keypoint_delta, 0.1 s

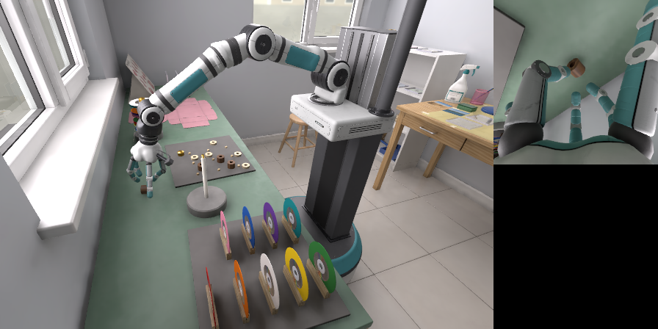R -359 533 740, -25 97 -2, -96 -25 -11, 39, tips 0 -28 146, 113 -37 129, 16 22 147, -16 23 146, -113 -37 129. Base. Camera 606, 1 54 84, 100 -2 0

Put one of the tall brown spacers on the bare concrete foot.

R481499497526499503523511503t500500500i501499499m500500500r500500500l499500500 B500500500
